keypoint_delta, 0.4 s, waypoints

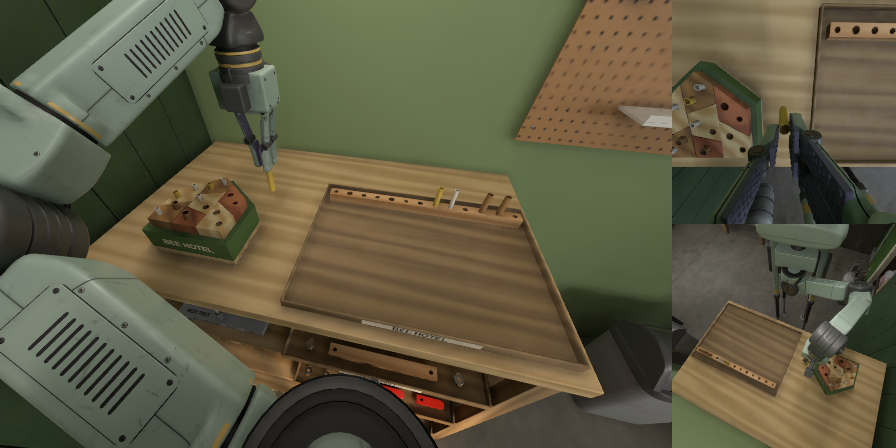R -137 246 427, 1 100 0, 98 -1 -22, 11. Base. Head 2 45. Camera 450, 0 70 71, 100 0 0

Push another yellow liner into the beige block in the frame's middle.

R355508473503500499494500501
